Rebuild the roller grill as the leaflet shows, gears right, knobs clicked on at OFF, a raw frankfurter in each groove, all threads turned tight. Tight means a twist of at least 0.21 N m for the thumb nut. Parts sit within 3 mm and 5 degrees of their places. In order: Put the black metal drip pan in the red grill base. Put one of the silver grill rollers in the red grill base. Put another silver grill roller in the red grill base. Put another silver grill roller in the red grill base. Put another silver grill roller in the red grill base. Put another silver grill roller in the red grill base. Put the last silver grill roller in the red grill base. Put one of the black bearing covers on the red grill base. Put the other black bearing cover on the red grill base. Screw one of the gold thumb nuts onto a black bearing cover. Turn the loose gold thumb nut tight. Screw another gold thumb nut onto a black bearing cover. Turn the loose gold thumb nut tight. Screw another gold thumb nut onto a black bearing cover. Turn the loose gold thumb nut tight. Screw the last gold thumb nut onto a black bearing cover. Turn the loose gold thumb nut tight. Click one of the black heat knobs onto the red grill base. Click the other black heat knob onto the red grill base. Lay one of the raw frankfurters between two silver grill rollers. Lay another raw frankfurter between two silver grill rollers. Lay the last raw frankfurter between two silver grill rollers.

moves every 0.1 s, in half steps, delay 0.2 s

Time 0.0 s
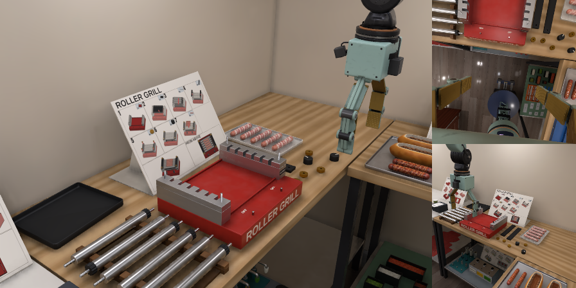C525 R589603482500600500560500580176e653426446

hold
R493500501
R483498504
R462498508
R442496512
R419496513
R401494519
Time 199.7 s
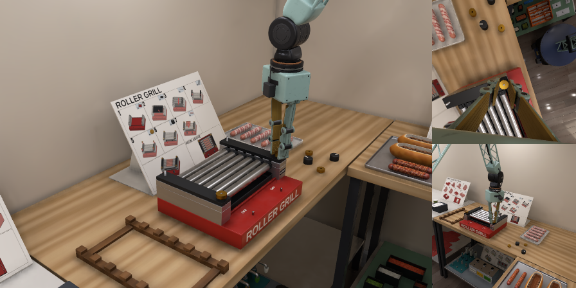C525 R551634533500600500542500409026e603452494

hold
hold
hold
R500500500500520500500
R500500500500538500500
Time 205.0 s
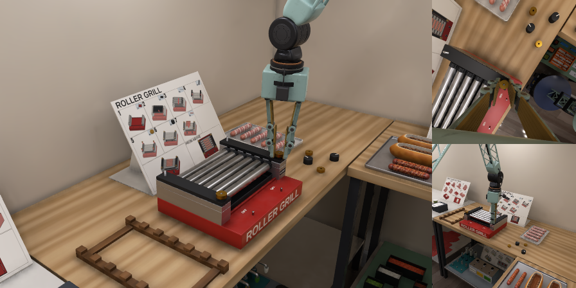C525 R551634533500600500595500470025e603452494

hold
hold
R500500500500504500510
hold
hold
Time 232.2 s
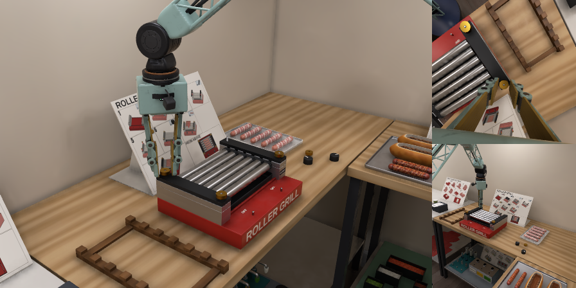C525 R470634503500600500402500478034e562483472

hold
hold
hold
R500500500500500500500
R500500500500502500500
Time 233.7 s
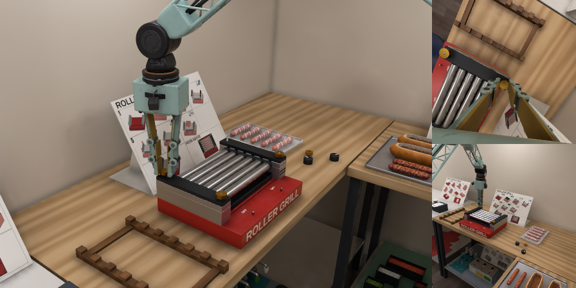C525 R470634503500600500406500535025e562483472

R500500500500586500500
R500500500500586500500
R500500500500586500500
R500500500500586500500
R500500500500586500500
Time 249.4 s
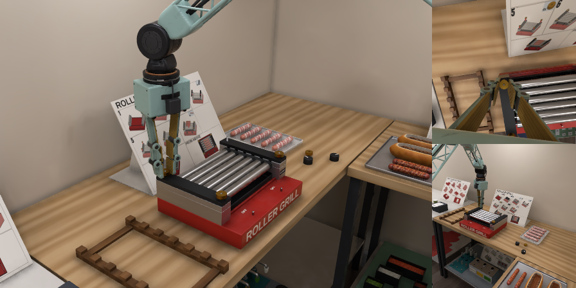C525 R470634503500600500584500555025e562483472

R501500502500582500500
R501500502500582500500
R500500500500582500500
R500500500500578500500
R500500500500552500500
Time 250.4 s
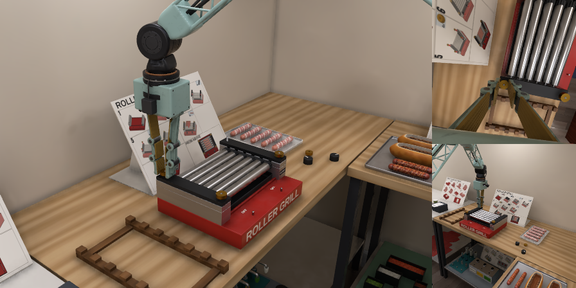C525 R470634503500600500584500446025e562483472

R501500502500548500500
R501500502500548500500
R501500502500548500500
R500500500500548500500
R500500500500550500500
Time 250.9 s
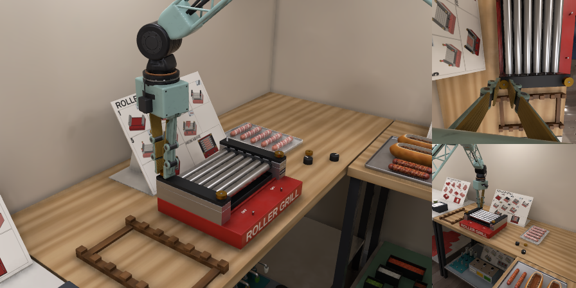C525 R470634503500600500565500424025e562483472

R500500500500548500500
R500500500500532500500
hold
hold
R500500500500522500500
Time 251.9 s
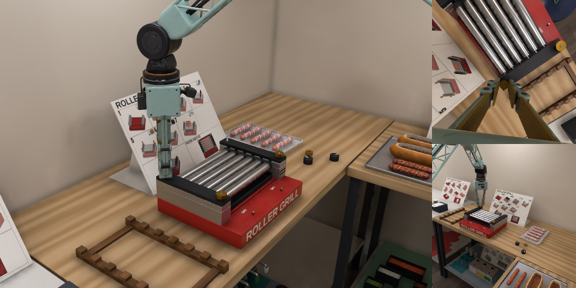C525 R470634503500600500517500402026e562483472

R500500500500502500510
hold
hold
R500500500500502500500
hold
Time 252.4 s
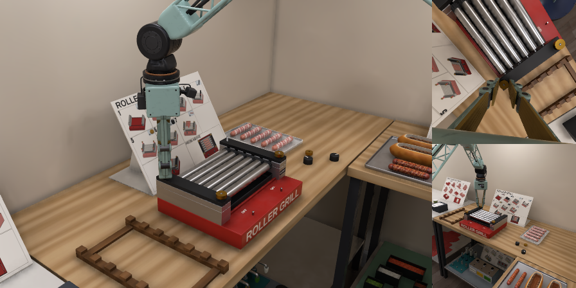C525 R470634503500600500515500401035e562483472

hold
R500488500
R501474502
R507452505500498500500
R516442513500492500500
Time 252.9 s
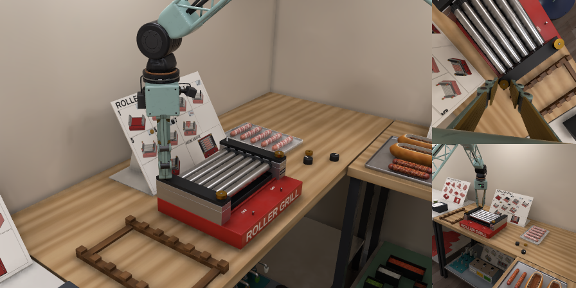C525 R470634503500600500514500401036e562482472

R536446527500482500500
R557460546499474498500
R580482563499462498500
R595498577499454498500
R604510582500450497500
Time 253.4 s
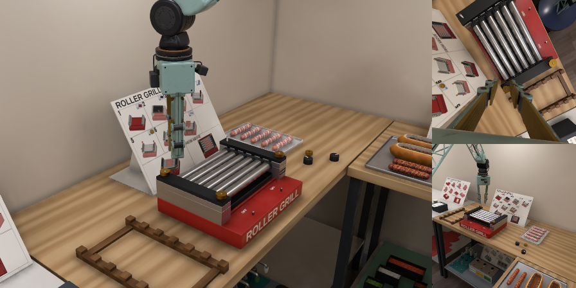C525 R479621510499600500528500404036e570473474

R605510584500450497500
R607510582500450497500
R608510584500452497500
R605512584502450496500
R605510584502450496503
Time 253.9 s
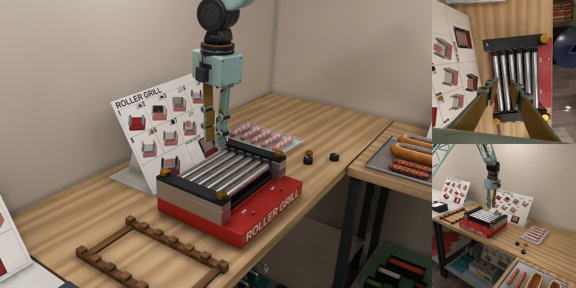C525 R506623531499600499567501426036e585463486

R605510584502450496500
R607512585502450499500
R605512584502450499500
R607508582503450497500
R605510584502450496500
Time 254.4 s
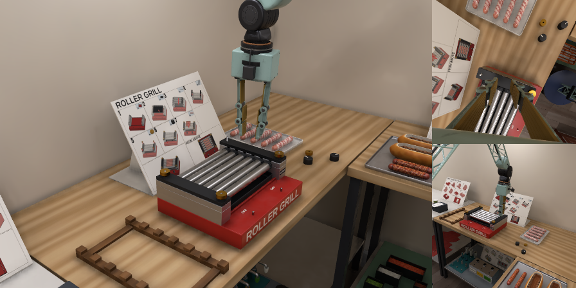C525 R533626552498600499593501464039e599458500

R604512582502450496500
R607512585502450496500
R607510582503452497503
R605510584503452497500
R604514582503452497500
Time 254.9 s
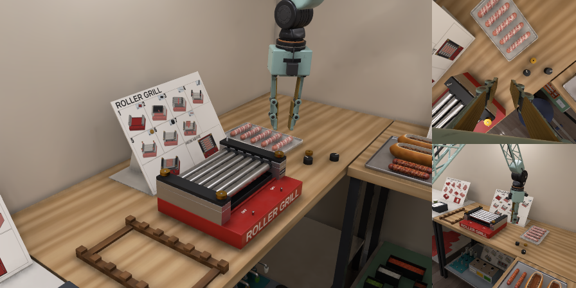C525 R561629574499600499600501509039e613457514

R595522574503454497500
R581532565502462496500
R557550546502472496500
R535566528503482497500
R516574513
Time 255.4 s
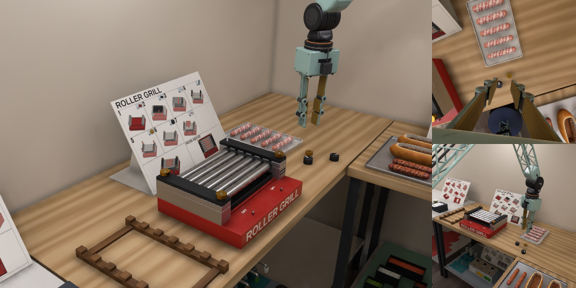C525 R585634593499600499589502546042e627460527

R504570505
R497554500
R499534498
R499514498
hold
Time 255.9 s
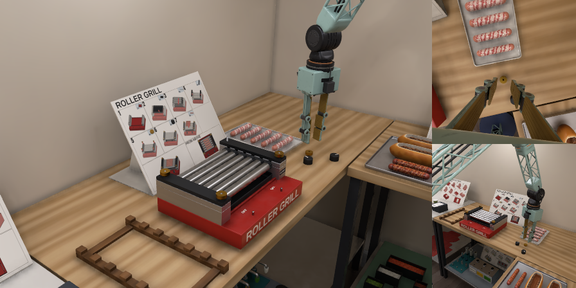C525 R588651595500600499586501551042e625470537

hold
hold
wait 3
R498512501
R497524500
R497542500
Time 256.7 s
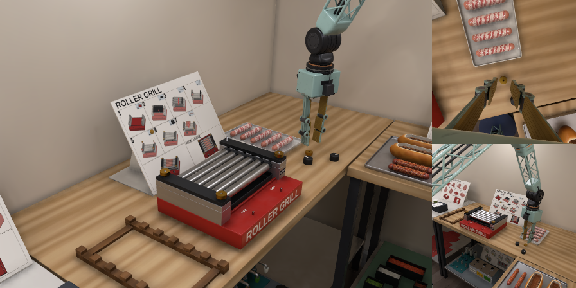C525 R588652595500600500586500551042e624470537

R499548498
R499542498
R500528500
R500512500
hold
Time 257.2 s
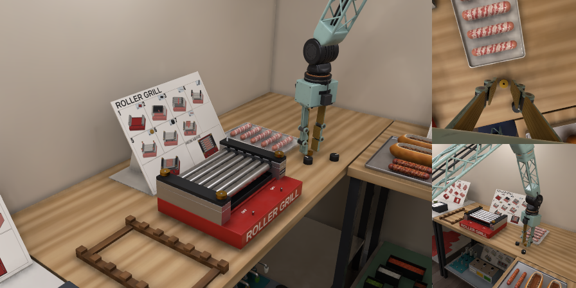C525 R588661595500600499586500551042e621477541

hold
R500500500502500499460
R500502500500500500460
R500500500500500500460
R501500502500500500467
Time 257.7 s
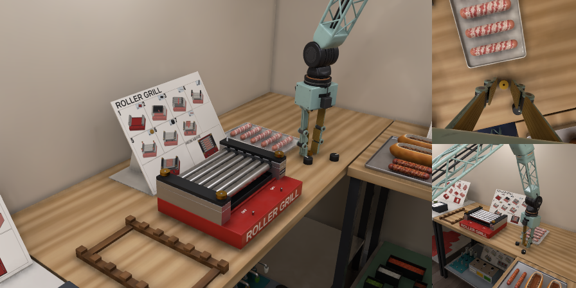C525 R588663595500600500586500551042e621478542

hold
hold
hold
hold
R500488500
R500472500
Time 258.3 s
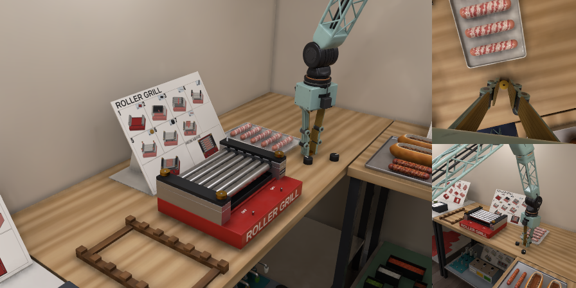C525 R588663595500600500586500551026e621478542

R499446498500498500500
R495430497500494500500
R484424493499480498500
R470430486499462498500
R453448479499442498500
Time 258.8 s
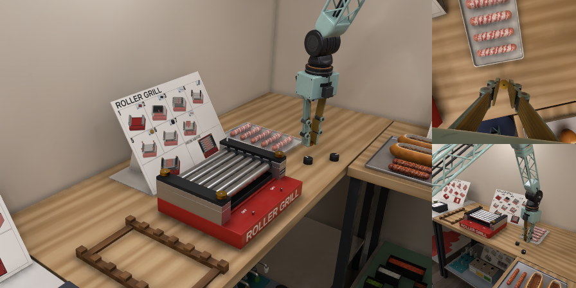C525 R587653595499600501585500553026e623471537

R441462471499426498500
R432476469499416498500
R427480467497410500500
R427480467498410501500
R427480467498410501500
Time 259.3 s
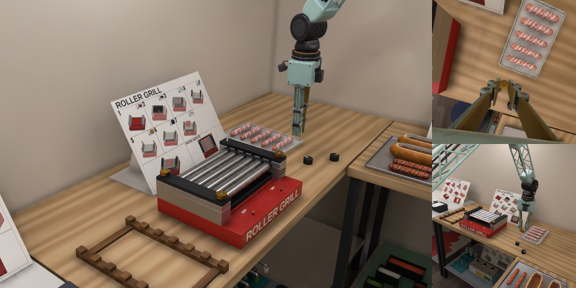C525 R573640588501600500538499593025e619465528

R427480467500410503500
R427480467498408501500
R428480464498408501500
R429478466498410501500
R429480466498410501500
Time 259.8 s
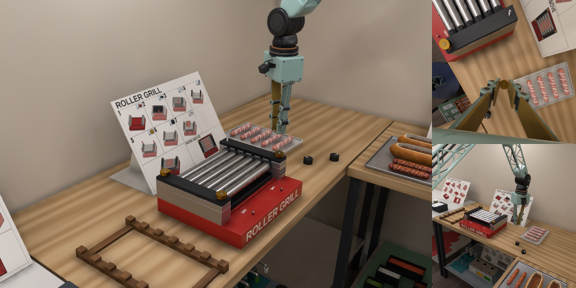C525 R554634580501600500457500590025e610465520

R427480467500410503500
R427482467500410503500
R427480467498410501500
R427478467498410501500
R427480467498410501500
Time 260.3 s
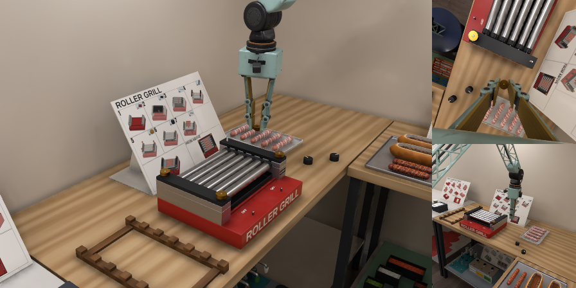C525 R537630572501600501407501537025e601465512

R430482467498412501500
R434488469498416501500
R447498474498432501500
R459510483498448504500
R475516489498470504500
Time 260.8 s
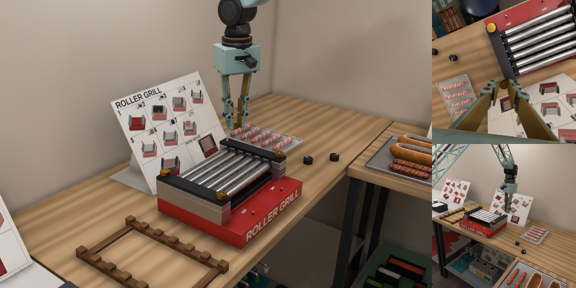C525 R518625563502600500412502452025e592468506

R488514495500486503500
hold
R500504500
hold
hold
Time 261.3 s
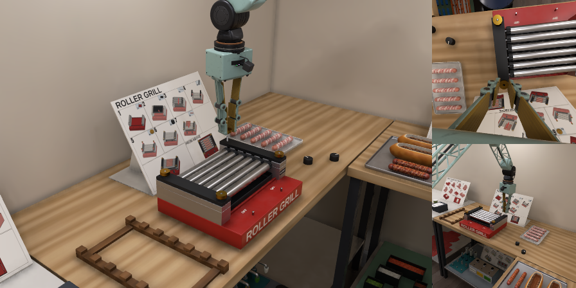C525 R513628561500600500423500436025e588471505

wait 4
R502502499
R502506499
R500510500
R500512500
R500512500
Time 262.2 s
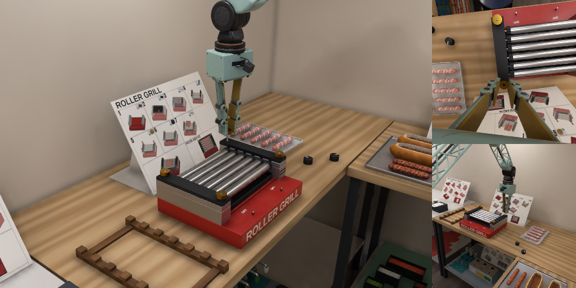C525 R513628561500600500423500437025e588471505

R500510500
R500510500
R500510500
R500512500
R500512500
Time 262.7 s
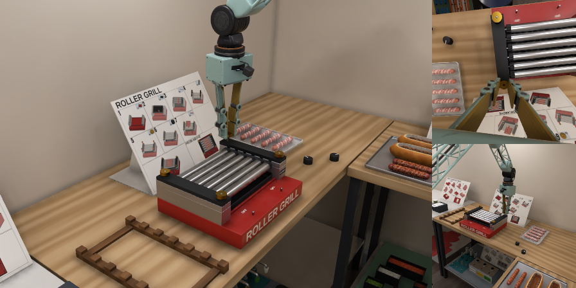C525 R513631561500600500423500437025e587473506

R500510500
R500500500
hold
hold
hold
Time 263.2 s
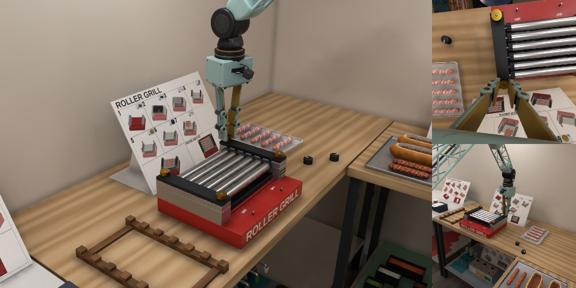C525 R513633561500600500423500437025e587474506

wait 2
R500500500500504500500
R500500500500534500500
R500500500500566500500
R500500500500582500500
R500500500500584500500
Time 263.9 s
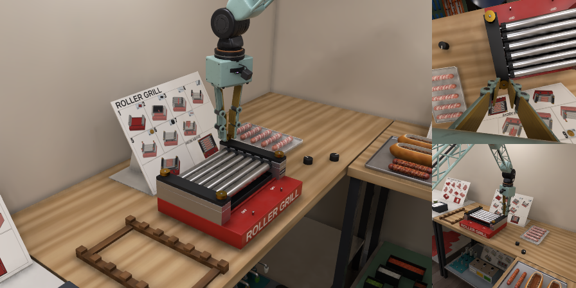C525 R513633561500600500417500444025e587474506

R500500500500584500500
R500500500500584500500
R500500500500584500500
R500500500500584500500
R500500500500584500500
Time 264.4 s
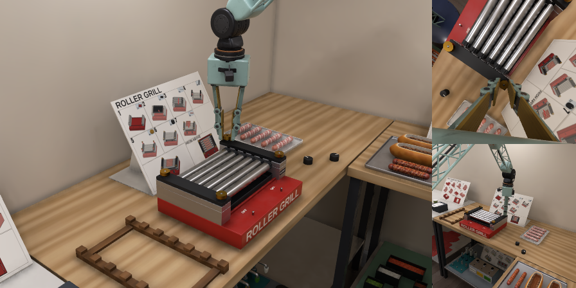C525 R513633561500600500403500524025e587474506

R500500500500586500500
R500500500500586500500
R500500500500584500500
R498500501500584500500
R498500501500584500500
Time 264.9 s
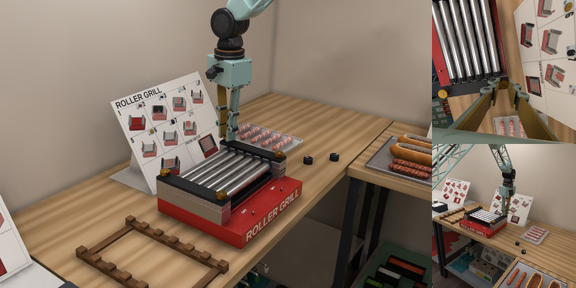C525 R513633561500600500441500581025e587474506

R498500501500586500500
R500500500500584500500
R501500502500584500500
R501500502500584500500
R501500502500586500500
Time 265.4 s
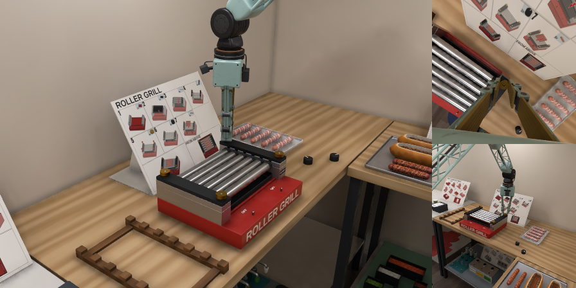C525 R513633561500600500521500598025e586474507

R500500500500586500500
R501500502500586500500
R501500502500584500500
R501500502500584500500
R501500502500584500500
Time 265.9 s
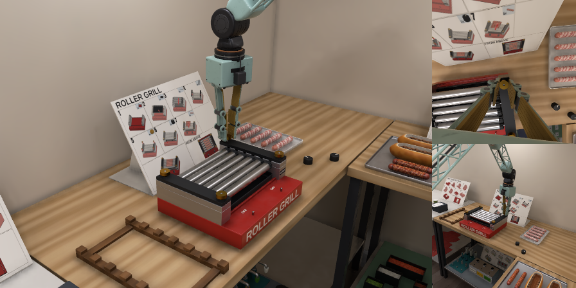C525 R513633561500600500584500554025e587474507

R501500502500584500500
R501500502500584500500
R501500502500586500500
R501500502500586500500
R501500502500584500500
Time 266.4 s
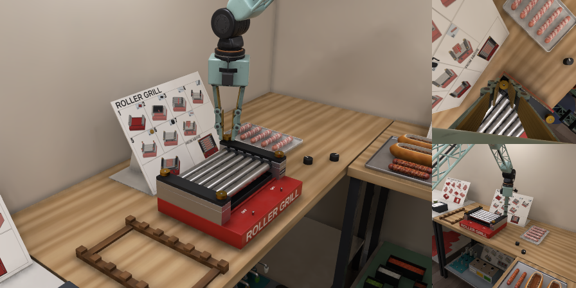C525 R513633561500600500598500481025e587474507

R503500500500584500500
R503500500500584500500
R502500499500586500500
R502500499500584500500
R502500499500584500500
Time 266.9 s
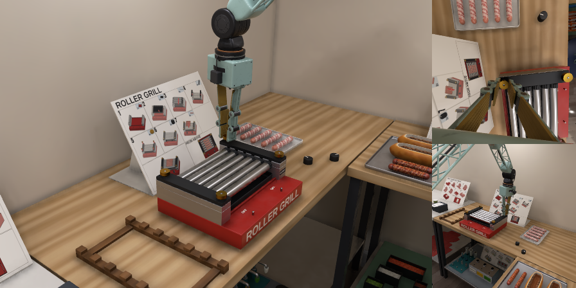C525 R513633561500600500563500422025e587474507

R503500500500584500500
R502500499500586500500
R502500499500586500510
R502500499500566500509
R500500500500532500500
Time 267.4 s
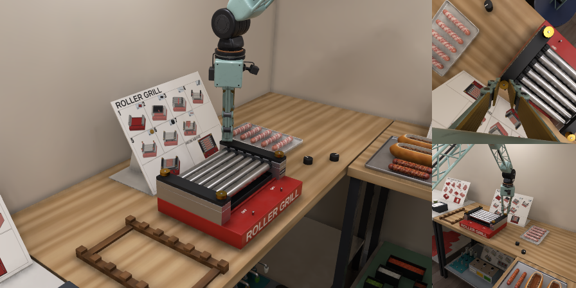C525 R513633561500600500483500402025e587474506

hold
R500500500
hold
hold
hold
R500500500500464500500
